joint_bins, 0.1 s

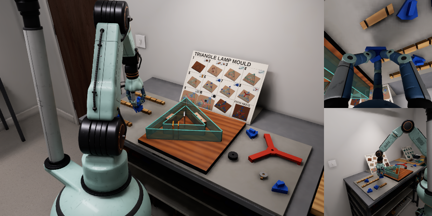R joints -33 25 106 -6 43 4, 392 263 103, 1 0 -100, 84 55 1, 12, tips 0 -15 146, 12 7 146, -13 7 146. Torso joints 291. Base. Camera -403 -551 756, 66 54 -52, 61 -79 -5

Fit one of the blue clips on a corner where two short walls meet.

136 119 137 129 127 99 0 128 128 128 127 128 128 128 128 128 128 128 128 128
